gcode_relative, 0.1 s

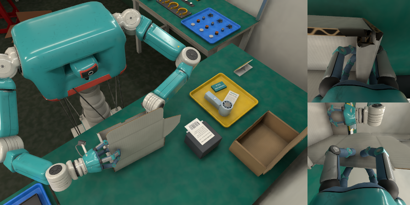R 513 -35 179, 0 99 -13, 71 9 70, 18, tips 0 -19 118, 13 0 116, 0 13 115, -13 0 115. L 435 168 15, 1 -1 -100, -72 69 -1, 12, tips 0 14 121, 11 0 120, 0 -12 119, -13 0 121. Base. Camera 869 -97 941, -50 30 -81, 52 86 0

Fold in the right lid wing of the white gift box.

T1 G91 G1 X0.3 Y1.6 Z-0.1 A0.0 B0.0 C0.0 S15.7
T1 M100 (thumb) 0.0 4.5 -1.8
T1 M100 (index) -5.1 0.0 -3.1
T1 M100 (middle) 0.0 -4.9 -2.9
T1 M100 (ring) 6.0 0.0 -3.0
T2 G91 G1 X0.0 Y0.0 Z0.0 A0.0 B0.0 C0.0 S0.0
